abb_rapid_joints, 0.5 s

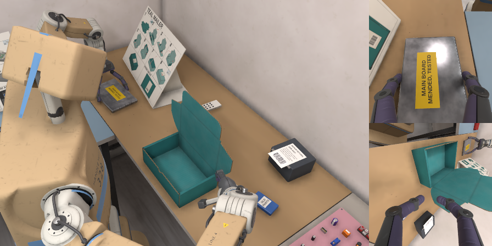R joints 110 51 -105 106 -37 27 70, 435 -134 172, 11 74 -66, -5 67 74, 24, tips 0 -21 146, 0 20 147. L joints 44 104 -75 79 -58 50 95, 200 575 17, 21 -52 -83, -92 -38 1, 124, tips 0 74 146, 0 -67 148. Torso joints 418. Base. Camera 138 -711 1019, 22 70 -68, 96 -27 3
T_ROB_R: MoveAbsJ [110.0,51.1,-105.2,106.0,-37.1,27.1,70.3], vmax, fine, tool0;
T_ROB_R: g_MoveTo 24.4;
T_ROB_R: Set_thumb [0.0,-20.6,146.3];
T_ROB_R: Set_index [0.0,20.4,146.7];
T_ROB_L: MoveAbsJ [44.5,103.7,-74.5,78.7,-57.8,50.1,94.9], vmax, fine, tool0;
T_ROB_L: g_MoveTo 123.9;
T_ROB_L: Set_thumb [0.0,73.9,145.7];
T_ROB_L: Set_index [0.0,-66.7,147.7];
Set_torso [418.5];
Set_base [0.0,0.0,0.0];

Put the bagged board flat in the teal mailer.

T_ROB_R: g_MoveTo 24.2;
T_ROB_R: Set_thumb [0.0,-20.4,146.2];
T_ROB_L: MoveAbsJ [42.6,106.0,-68.6,79.5,-63.0,51.1,93.6], vmax, fine, tool0;
T_ROB_L: g_MoveTo 109.6;
T_ROB_L: Set_thumb [0.0,55.4,151.7];
T_ROB_L: Set_index [0.0,-38.4,150.0];
Set_base [0.1,0.0,0.0];
